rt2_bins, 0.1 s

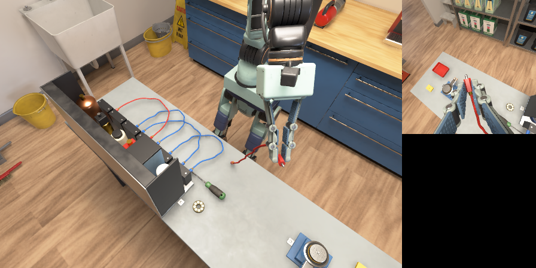R 531 361 536, 42 43 -80, 71 -71 0, 13. Base. Camera 831 409 976, -42 -39 -82, -66 75 -2

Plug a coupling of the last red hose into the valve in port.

0 130 127 133 128 128 124 255 128 128 128
